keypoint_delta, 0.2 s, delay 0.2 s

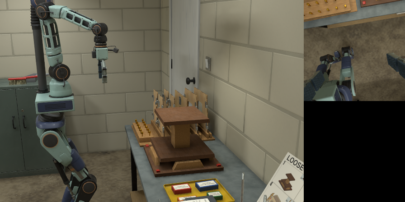R -279 347 1836, 0 100 0, 27 0 -96, 138. Base. Camera 742, 0 25 97, 100 2 0

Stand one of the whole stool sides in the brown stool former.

R500500500 B496467518
